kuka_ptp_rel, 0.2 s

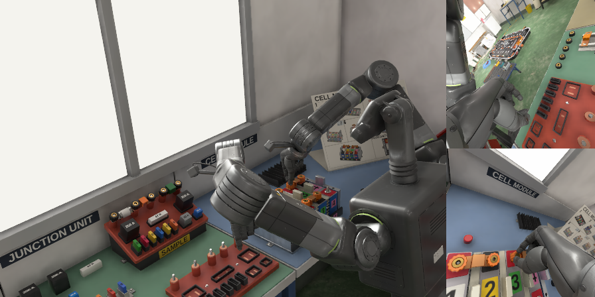R joints 148 10 -112 109 100 -86 121, 445 -24 987, 1 1 -100, 84 -54 0, 1, tips 15 35 124, 16 59 126, 6 43 74, -10 40 66, -21 39 59. L joints 165 46 -143 113 133 -115 -171, 328 332 1005, 0 0 -100, 83 -56 0, 20, tips 15 -22 124, 15 -71 126, 7 -43 74, -10 -40 66, -22 -39 59. Torso joints 174. Base. Camera -412 1020 1724, 68 -61 -41, -69 -72 -8

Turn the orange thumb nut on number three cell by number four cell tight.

R: PTP_REL {A1 -1.25, A2 -6.21, A3 -1.99, A4 -10.09, A5 10.42, A6 -9.37, A7 15.19}
R: GRIP(1.1)
L: PTP_REL {A1 0.21, A2 -0.01, A3 0.06, A4 0.00, A5 0.13, A6 -0.14, A7 0.04}
L: GRIP(20.2)
SET_torso({t1 -0.9})
